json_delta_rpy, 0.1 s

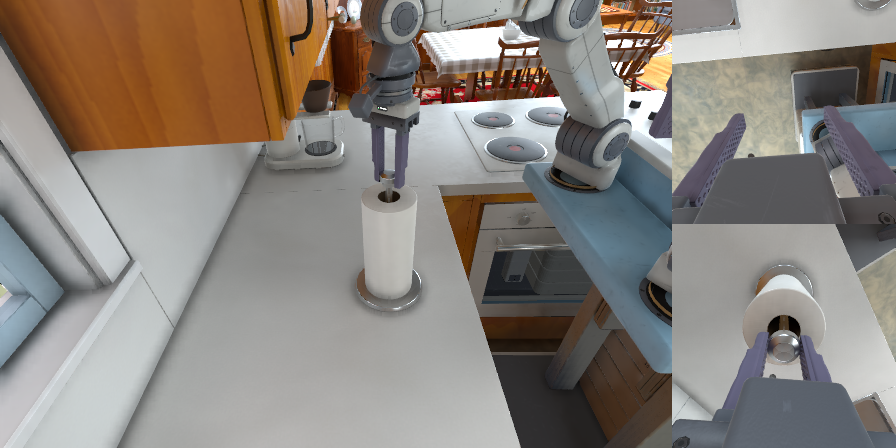R 724 20 277, 0 0 -100, -78 62 0, 30. L 521 317 467, 0 0 -100, 0 -100 0, 80. Camera 759 557 599, 10 -78 -61, -99 -5 -8

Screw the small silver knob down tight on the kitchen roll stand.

{"right": {"grip": 0.63}}
